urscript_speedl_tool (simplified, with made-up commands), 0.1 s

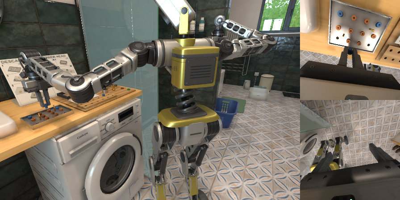R 428 127 1073, 0 100 0, 97 0 25, 110. L -496 278 679, 1 100 1, 56 -1 83, 14. Base. Camera 1257, -1 37 93, 100 2 0

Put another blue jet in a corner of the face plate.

right: speedl(in_tool([0.000, 0.000, 0.000, 0.00, 0.00, 0.00]), a=5)
right: rq_move(0)
left: speedl(in_tool([0.015, -0.149, 0.105, 0.00, 0.00, 0.00]), a=5)
left: rq_move(254)
set_base([0.000, 0.000, 0.00])
